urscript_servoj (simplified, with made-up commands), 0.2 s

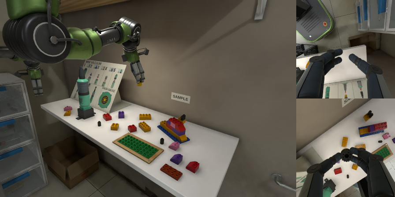R joints 14 -12 118 22 -71 120, 458 -306 221, 15 -25 -96, -79 -62 4, 17, tips 0 -17 144, 12 18 146, -12 17 146. L joints 0 -16 102 -34 -63 -120, 399 276 102, 0 0 -100, 63 77 0, 15, tips 0 17 146, 12 -16 147, -12 -16 147. Torso joints 756. Base. Camera -256 -548 380, 91 24 -32, 27 -96 3
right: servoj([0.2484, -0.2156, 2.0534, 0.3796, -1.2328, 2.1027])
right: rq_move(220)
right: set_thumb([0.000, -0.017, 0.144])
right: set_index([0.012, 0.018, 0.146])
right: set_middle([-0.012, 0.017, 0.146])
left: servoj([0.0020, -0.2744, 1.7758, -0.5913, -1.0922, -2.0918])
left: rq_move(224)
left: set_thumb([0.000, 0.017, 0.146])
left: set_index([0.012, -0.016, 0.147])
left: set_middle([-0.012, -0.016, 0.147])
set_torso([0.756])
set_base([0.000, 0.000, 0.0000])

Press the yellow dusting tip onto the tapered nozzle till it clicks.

right: servoj([0.0533, -0.2386, 2.1434, 0.2982, -1.2680, 2.2512])
right: rq_move(249)
right: set_thumb([0.000, 0.010, 0.130])
right: set_index([0.012, -0.007, 0.135])
right: set_middle([-0.012, -0.006, 0.136])
left: rq_move(223)
left: set_index([0.012, -0.015, 0.147])
left: set_middle([-0.012, -0.017, 0.147])
set_base([0.000, 0.000, 0.0001])
